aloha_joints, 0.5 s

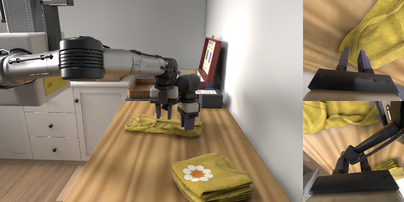R joints 102 33 -108 93 99 -78 -25, 560 -156 112, 0 0 -100, 99 -12 0, 29. L joints 87 -12 -104 33 101 -78 -117, 653 -79 37, 1 -3 -100, -32 95 -3, 27. Torso joints 332. Base. Camera 575 -971 427, -7 95 -31, 100 7 -1
[1.513, -0.207, -1.819, 0.570, 1.758, -1.366, -2.048, 0.29, 1.774, 0.569, -1.882, 1.631, 1.732, -1.367, -0.434, 0.31, 0.332, 0.000, 0.000, 0.000]

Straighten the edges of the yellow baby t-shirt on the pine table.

[1.483, -0.245, -1.831, 0.498, 1.740, -1.378, -2.069, 0.29, 1.774, 0.569, -1.882, 1.631, 1.732, -1.366, -0.434, 0.31, 0.332, 0.000, 0.000, 0.000]
